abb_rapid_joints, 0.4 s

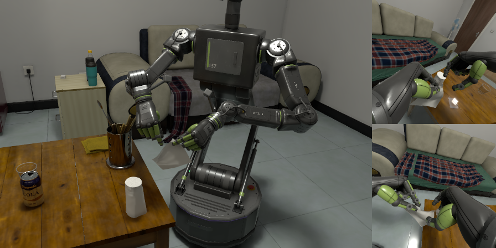R joints 49 21 -32 87 55 -80 18, 563 -70 806, -18 32 -93, 91 42 -3, 21, tips 15 22 124, 16 71 125, 6 43 74, -10 40 66, -22 39 59. L joints 46 31 -66 107 8 -47 119, 540 -21 790, 27 -80 -54, -95 -30 -3, 0, tips 16 -39 125, 18 -52 126, 6 -45 63, -10 -43 56, -22 -42 51. Torso joints 284. Camera 1427 360 1323, -84 -33 -43, -39 92 5
T_ROB_R: MoveAbsJ [49.3,20.9,-32.5,86.7,55.4,-79.9,17.5], vmax, fine, tool0;
T_ROB_R: g_MoveTo 20.7;
T_ROB_R: Set_thumb [15.1,21.5,124.4];
T_ROB_R: Set_index [15.5,71.0,125.2];
T_ROB_R: Set_middle [6.3,43.5,74.2];
T_ROB_R: Set_ring [-10.3,40.3,65.9];
T_ROB_R: Set_little [-21.5,39.3,59.1];
T_ROB_L: MoveAbsJ [45.9,31.4,-66.2,107.1,8.0,-46.9,118.7], vmax, fine, tool0;
T_ROB_L: g_MoveTo 0.0;
T_ROB_L: Set_thumb [15.6,-39.0,125.1];
T_ROB_L: Set_index [17.7,-51.6,125.8];
T_ROB_L: Set_middle [6.4,-44.7,62.9];
T_ROB_L: Set_ring [-9.9,-43.2,55.9];
T_ROB_L: Set_little [-21.8,-41.6,51.1];
Set_torso [284.0];

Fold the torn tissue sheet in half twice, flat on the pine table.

T_ROB_R: MoveAbsJ [48.6,20.7,-32.8,86.5,55.0,-79.1,17.2], vmax, fine, tool0;
T_ROB_R: g_MoveTo 17.3;
T_ROB_R: Set_thumb [14.8,26.0,124.0];
T_ROB_R: Set_index [15.6,69.2,124.6];
T_ROB_R: Set_middle [6.3,43.5,73.5];
T_ROB_R: Set_ring [-9.8,40.3,65.9];
T_ROB_R: Set_little [-21.3,39.8,59.5];
T_ROB_L: g_MoveTo 0.4;
T_ROB_L: Set_thumb [16.0,-51.7,121.0];
T_ROB_L: Set_index [18.5,-40.6,122.1];
T_ROB_L: Set_middle [6.4,-44.7,62.8];
T_ROB_L: Set_ring [-10.0,-43.4,55.7];
T_ROB_L: Set_little [-21.2,-40.9,51.4];
